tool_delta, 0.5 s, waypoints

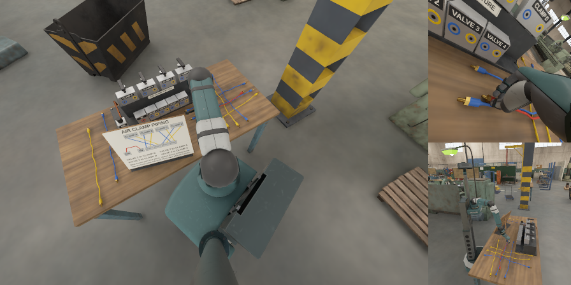R -123 963 736, -5 100 -1, -13 0 99, 7, tips 15 36 125, 21 58 126, 4 59 125. Base. Head -51 63. Camera 1811, 0 89 45, 100 0 0

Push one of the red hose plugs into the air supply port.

R504511501500500499501t500500500i500500500m500500500 B500500500 E500500
